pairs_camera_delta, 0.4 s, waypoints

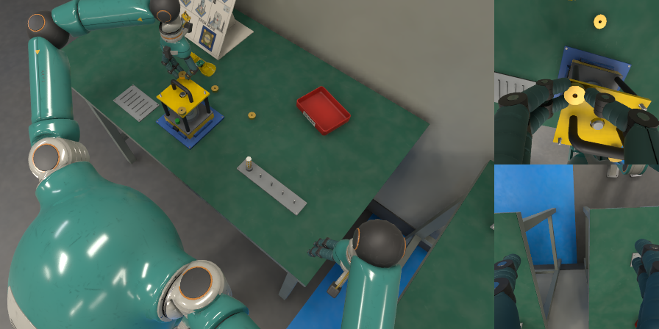R 202 222 740, 2 44 90, -76 -57 30, 126, tips 0 -75 146, 12 74 147, -12 74 147. L -192 -272 1060, 2 46 89, 88 42 -24, 15, tips 0 17 144, 12 -15 146, -12 -16 146. Base. Camera 968, -2 -46 -89

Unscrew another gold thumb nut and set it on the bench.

R: position x=+0 y=+0 z=+0 index index_x=+0 index_y=+0 index_z=+0 | L: position x=+0 y=-2 z=-1 rotation rx=-1.0 ry=-19.6 rz=-38.5 grip=-14 thumb thumb_x=+0 thumb_y=-8 thumb_z=-3 index index_x=+0 index_y=+7 index_z=-3 middle middle_x=+0 middle_y=+8 middle_z=-3 | base forward=+0 left=+0 turn_left=+0.0
